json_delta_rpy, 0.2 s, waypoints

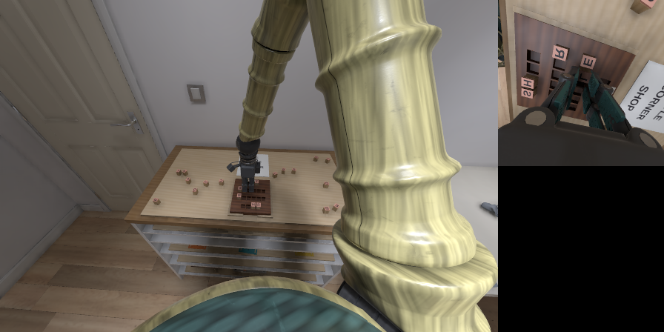R 596 -217 61, -1 0 -100, 90 -43 -1, 19. Head -22 41. Camera 128 -32 620, 70 -28 -66, -37 -93 0

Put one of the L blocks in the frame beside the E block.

{"arm": {"position": {"x": 0.1, "y": -0.3, "z": -0.4}, "rotation": {"roll": 0.0, "pitch": 0.0, "yaw": -0.5}, "grip": 0.00}, "head": {"pan": 0.2, "tilt": 0.0}}
